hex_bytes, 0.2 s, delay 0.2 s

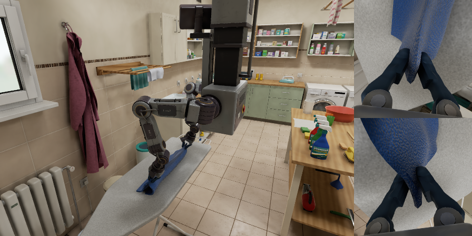R 50 688 1278, -39 90 20, -80 -44 42, 5. L -140 688 913, -38 90 21, 80 43 -42, 4. Base. Camera 1664, 0 35 94, 100 1 0

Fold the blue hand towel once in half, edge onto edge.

76363C80E6B680D80DFFF8889C980593A80D7FEFFF800800800
